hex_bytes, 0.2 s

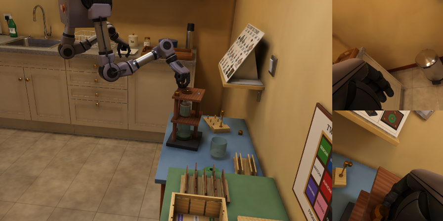R 108 490 1454, 0 100 1, 89 1 -46, 6, tips 11 36 122, 22 63 125, 5 52 120, -12 42 56, -28 40 51. L -280 473 2010, 0 100 6, -89 2 -45, 31, tips 15 -24 125, 23 -70 125, 5 -69 125, -11 -40 66, -27 -37 59. Base. Camera 792, 2 40 91, 100 -5 0

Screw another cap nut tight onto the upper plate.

7FB8018048007FACD0FFF7BE7C183C80B8488218007F07FC8008008007FD80E7F3800800800800800800ADB800800800800800800800800800800800800800800800800800800
